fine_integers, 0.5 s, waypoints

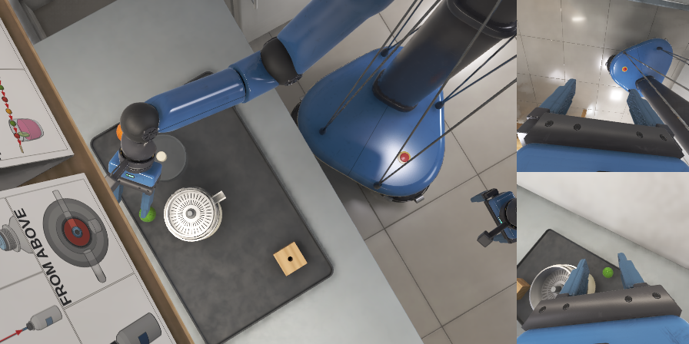R 671 -450 200, 69 14 -72, 20 -98 0, 54. L 274 273 56, 3 1 -100, -54 -84 -2, 94. Base. Camera 577 -200 1354, -9 -5 -99, -51 86 1
67066,-44969,19969,-28288,-2838,-11532,5404,27436,27262,5618,-30010,8770,-429,9400,0,0,0

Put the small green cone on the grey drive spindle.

67463,-44672,6437,-28113,-3790,-11103,5404,27439,27273,5608,-30009,8770,-428,9400,1,-11,4
